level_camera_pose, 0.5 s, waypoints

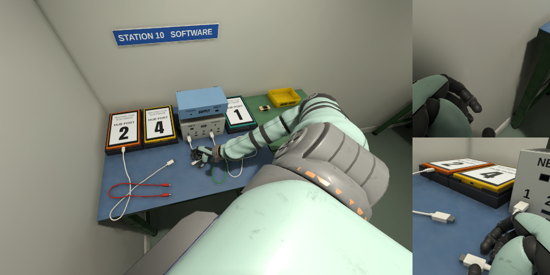R -34 652 351, -54 76 -36, -55 0 84, 12, tips 14 22 90, 14 56 91, 6 37 62. L -237 650 -79, 29 80 53, 95 -31 -4, 14, tips 14 -21 90, 14 -58 91, 5 -37 62. Base. Head -44 51. Camera 657, 2 80 60, 100 -3 0
R492663338446576464445500584012t500500500i500500500m500500500 L441662230529580553595469496014t500500500i500500500m500500500 B500500500 E500500

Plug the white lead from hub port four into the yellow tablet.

R492665338446576464445500584008t500504500i500497500 Lt500501500i500499500m499500501 E501500
